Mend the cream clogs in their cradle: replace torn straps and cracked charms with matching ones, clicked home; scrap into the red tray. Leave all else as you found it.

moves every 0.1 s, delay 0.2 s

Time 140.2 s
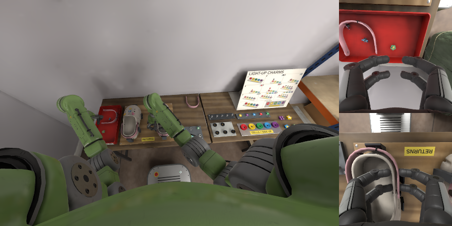C560 R477676325501599486400500490014t519485631i518514630m482516630r482488631e526619275 L380663320487599498508500400023t518520631i518480631m482481630r482519630e433618261 E495560

Rt500513493i500482489m500480489r500518488
Rt500518489i500476482m500474483r500525481
Rt500515490i500477484r500523483
Rm500477485
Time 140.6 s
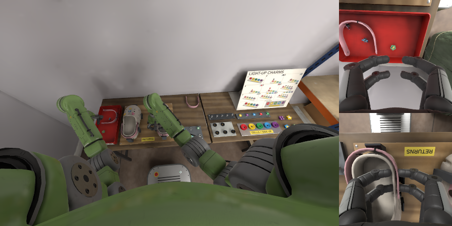C560 R477676325501599486400500490010t519486629i518512629m482513629r482489630e526619274 L380663320487599498508500400023t518520631i518480631m482481630r482519630e433618261 E495560

Rt499515490
Rr500524483
Rt499511493i500482489m500482489r500519488 L502499500
Rt500504498i500493497m500493497r500507497 L506497505500500499500
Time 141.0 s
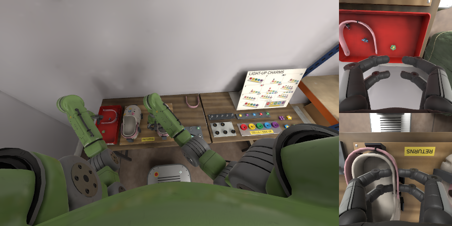C560 R477676325501599486401500490009t519486630i518512629m482513629r482489630e526619274 L380663320487599498508500400023t518520631i518480631m482481630r482519630e433618261 E495560

Rt501499500i500501500m500501500r500500499 L513494513499500497500
R501499499500500500500t501498500r500499500 L522489525499499494500
Rt501497500i500502500m500502500r500498500 L530487534498499492500
R501498500t501497500i500502500m500502500r500498500 L535485539498499491500
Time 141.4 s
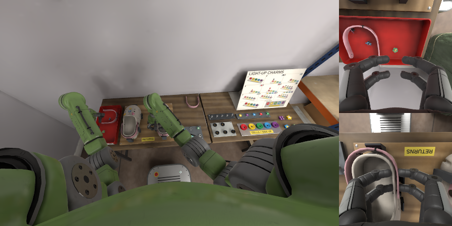C560 R477676325501599486400500490011t518486630i518513630m482514630r482488630e526619275 L383662324490599498508498400023t518520631i518480631m482481630r482519630e433617263 E495560

R501495500t500494500i500507500m500506500r500493500 L538486537498499491500
R502486500t500494500i500508500m500509500r500490500 L542489528498499491500
R506479499m500507501e500496501 L547492517498499491500e507488512
R518480500i500504501e501500501 L552496507499498490500e511493503
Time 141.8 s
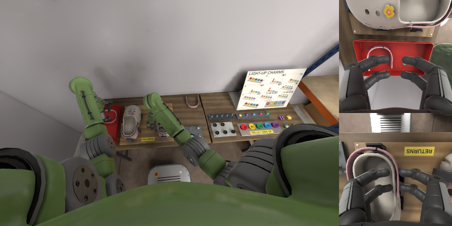C560 R477674325501599485401500490023t519479630i518519630m482519629r482482630e526618274 L400656340503600493509493401023t518520631i518480631m482481630r482519630e431606275 E495560

R531485502t499499501 L555498501499498490500
R543493503 L557499498498499490500
R547500503 L557500498497499491500
R537509502 L555500499497499491500
